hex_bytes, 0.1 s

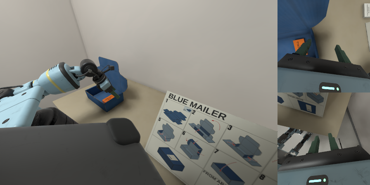R 309 215 -151, 16 97 20, 98 -12 -18, 31. L -147 343 473, 43 87 24, 47 1 -88, 80. Base. Head 59 36. Camera 481, 0 59 81, 100 0 0

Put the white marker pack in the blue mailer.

800800800800800800B8F8738C882B7957F18C6456800800800800800
